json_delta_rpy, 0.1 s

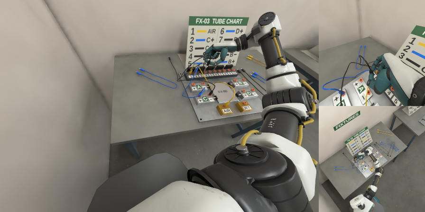R 454 -507 159, -14 54 -83, 95 32 5, 2, tips 17 34 106, 19 57 108, 7 45 63, -10 43 56, -22 42 50. Base. Head -27 48. Camera 141 -41 487, 46 -30 -84, -45 -89 7

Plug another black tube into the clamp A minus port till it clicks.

{"arm": {"position": {"x": -6.0, "y": -0.7, "z": -15.9}, "rotation": {"roll": 2.6, "pitch": 1.3, "yaw": -1.5}, "grip": 0.00}}
